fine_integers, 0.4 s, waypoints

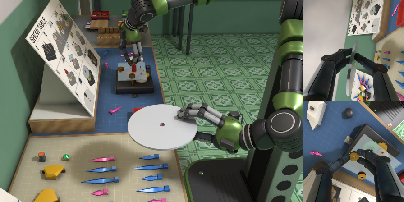R 498 -187 79, 0 0 -100, -64 76 0, 15, tips 0 -16 145, 12 16 146, -12 15 147. L 384 336 177, 88 -45 17, 15 -8 -99, 0, tips 0 9 144, 12 -7 146, -12 -6 146. Base. Camera 528 928 625, -9 -83 -56, -100 9 2
49810,-18683,7900,10769,-29487,41,1463,0,-1642,14477,1151,1556,14615,-1151,1507,14656,38431,33556,17699,-8499,13899,-16576,0,0,867,14384,1151,-716,14555,-1152,-641,14560,0,0,0

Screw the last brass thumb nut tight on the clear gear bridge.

49742,-18671,7950,8002,-30342,30,28,0,-156,13855,1152,391,14173,-1151,237,14190,38394,33551,17734,-8474,13889,-16574,0,0,-1635,12979,1151,1889,12953,-1152,1656,13263,-14,-2,-1
